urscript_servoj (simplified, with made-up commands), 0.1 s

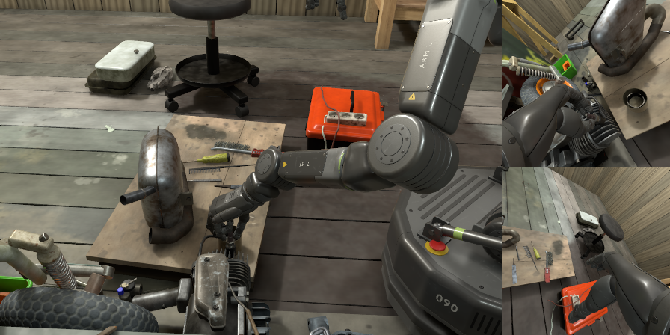R joints 115 19 -94 105 -132 85 -90, 604 5 603, 0 0 -100, 100 0 0, 96, tips 15 -12 123, 21 106 124, 4 106 125, -13 107 122, -28 104 102. L joints 5 40 -4 87 0 -39 69, 407 498 248, 0 -1 -100, -75 -66 1, 12, tips 15 -33 124, 24 -60 125, 6 -61 126, -10 -41 63, -22 -40 56. Torso joints 18. Camera -199 960 965, 62 -53 -58, -65 -76 0
right: servoj([2.0150, 0.3289, -1.6470, 1.8395, -2.2974, 1.4768, -1.5691])
right: rq_move(0)
right: set_thumb([0.015, -0.012, 0.123])
right: set_index([0.021, 0.106, 0.124])
right: set_middle([0.004, 0.106, 0.125])
right: set_ring([-0.013, 0.107, 0.122])
right: set_little([-0.028, 0.104, 0.102])
left: servoj([0.0841, 0.6957, -0.0672, 1.5114, 0.0007, -0.6790, 1.2045])
left: rq_move(222)
left: set_thumb([0.015, -0.033, 0.124])
left: set_index([0.024, -0.060, 0.125])
left: set_middle([0.006, -0.061, 0.126])
left: set_ring([-0.010, -0.041, 0.063])
left: set_little([-0.022, -0.040, 0.056])
set_torso([0.018])

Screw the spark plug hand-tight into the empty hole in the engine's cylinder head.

left: servoj([0.2124, 0.4442, 0.0744, 1.5010, -0.2069, -1.0546, 1.4292])
left: rq_move(223)
left: set_index([0.024, -0.061, 0.126])
left: set_ring([-0.010, -0.041, 0.065])
left: set_little([-0.021, -0.040, 0.058])
